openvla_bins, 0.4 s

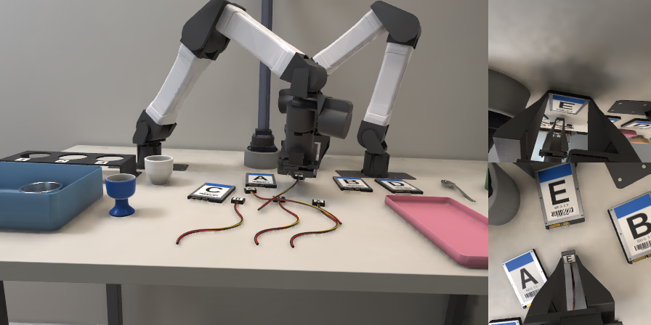R 129 26 801, 3 84 54, 97 11 -23, 23. L 172 2 955, -17 94 -28, 97 10 -24, 69. Camera 224, 4 -97 -23

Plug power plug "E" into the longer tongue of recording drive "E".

128 128 128 128 128 128 44 125 132 109 128 128 127 218
